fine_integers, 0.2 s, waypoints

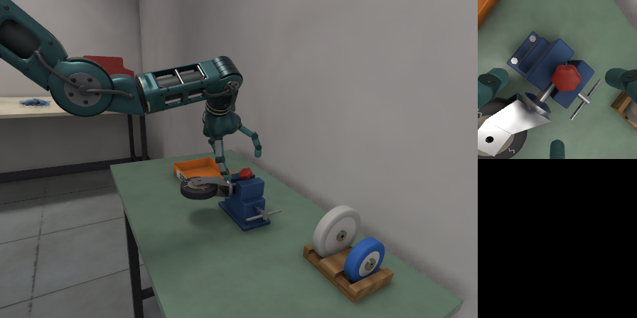R 658 25 174, 37 -7 -93, 16 -98 14, 112, tips 0 -65 152, 55 32 153, -55 32 153. Base. Camera 291 -561 446, 51 78 -36, 85 -52 6
65812,2543,17424,29714,2837,5648,11157,0,-6465,15242,5537,3197,15254,-5513,3183,15267,0,0,0

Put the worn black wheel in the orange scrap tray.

64280,2935,17517,30173,386,4993,11413,0,-6563,15235,5699,3224,15239,-5637,3246,15253,11,0,0
